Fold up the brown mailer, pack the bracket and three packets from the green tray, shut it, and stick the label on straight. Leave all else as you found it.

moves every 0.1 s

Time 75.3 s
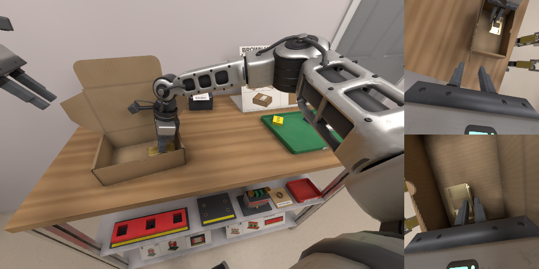C541 R462586340475597492468500595013e544516327 L399544337543589515532500405034e392519263 E478540

R514448505500504501500e518473494
R529466510500508501500e532484495
R545483517501512501500
R556494521501515501500
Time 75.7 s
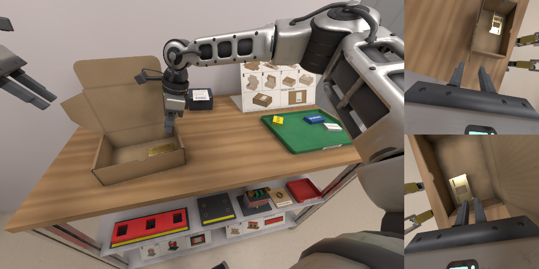C541 R473570344473596496478498598013e556508325 L399545337543589515532500405034e392519263 E478540

R561500522501517502500
R562501522501517502540
R562502520501518501540e552505480
R562502517502519501540e549507477
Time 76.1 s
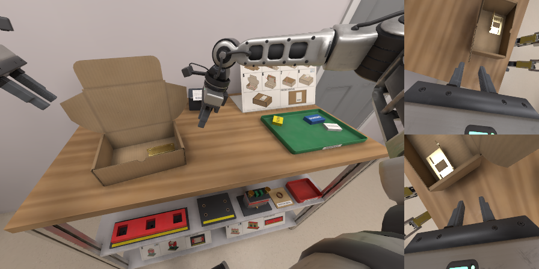C541 R500570353470595505504496600049e580510318 L399544337543589515532500405034e392519263 E478540

R563504514502520502532e549512473
R564506513502521502500e546515470
R564506512502522502500
R564506511502523502500
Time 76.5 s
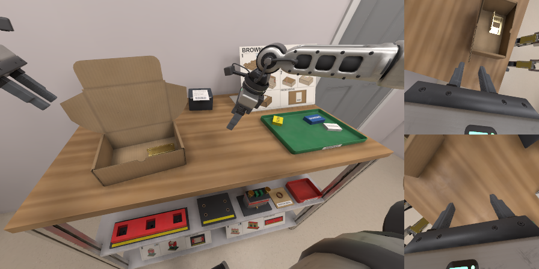C541 R527572359470594517535494593081e601517305 L399545337543589515532500405034e392519263 E478540

R565506510501523502500 L500500500
R565506510501522502500
R565506511502522502500
R565506511502523502500
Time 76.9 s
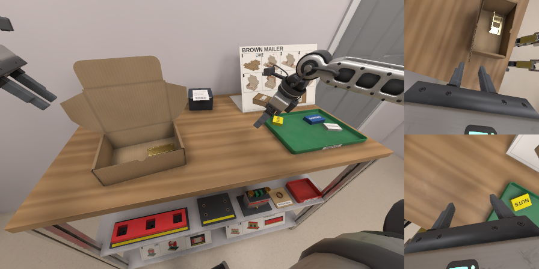C541 R555575363474592529564494576081e613529290 L399545337543589515532500405034e392519263 E478540

R565506510502523502500
R566506510502523502500
R566506510502522502500e507518478
R566506510502522502500e505515483
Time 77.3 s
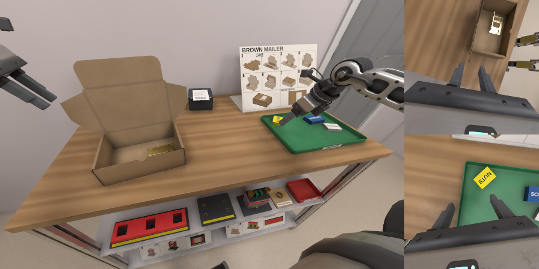C541 R584577368483590539586495550081e618537279 L399545337543589515532500405034e392519263 E478540

R565506510502523502500e503511487
R566507510502523502500e502507491
R566506510502522502500e501502496
R566506509502522502500
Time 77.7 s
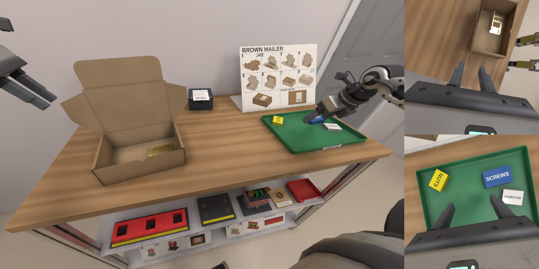C541 R612580372493589545598498519081e619540275 L399545337543589515532500405034e392519263 E478540

R560504509502521501500
R553504507502518501500
R536503506502513501500
R520501504501507500500
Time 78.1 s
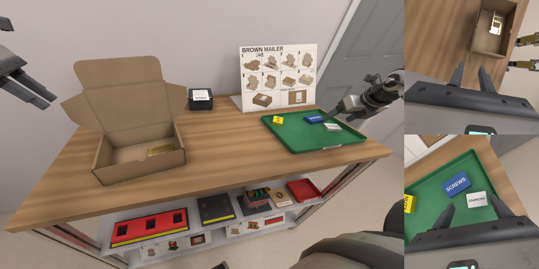C541 R634582374503588548600500493081e619538277 L399545337543589515532500405034e392519263 E478540

R508500502
R502500501500501499500
hold
hold
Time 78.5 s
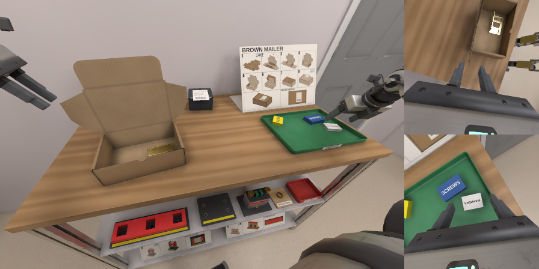C541 R637582375505588548599500490081e619537278 L399545337543589515532500405034e392519263 E478540

hold
hold
R499500500
hold
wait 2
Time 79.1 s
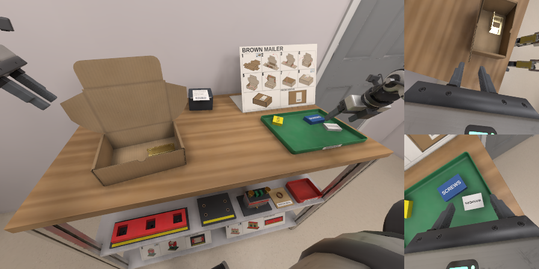C541 R636582375505588548599500490081e619537278 L399545337543589515532500405034e392519263 E478540

R499512500e499506499
R498523500500499500500e500504501
R499525501e500499500
R500521500500500500466e500497501
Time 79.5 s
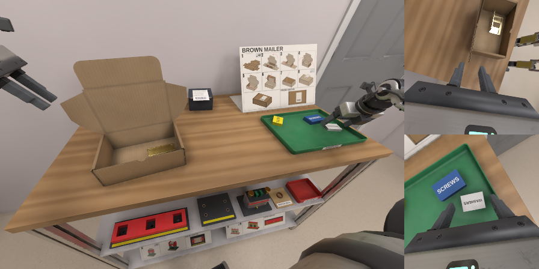C541 R636590375505588548600499491081e618538278 L399545337543589515532500405034e392519263 E478540

R500511500e500498500
hold
hold
R500497500
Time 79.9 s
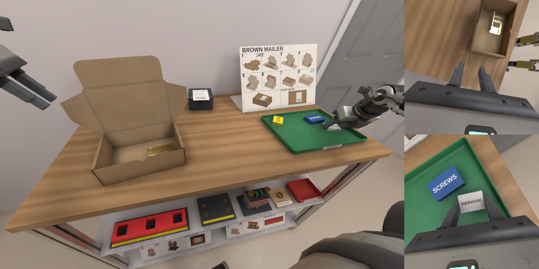C541 R636592375505587548600500490054e618537278 L399544337543589515532500405034e392519263 E478540

R500480500
R497462500500499500490
R484461498500498500500
R469471496500497500500
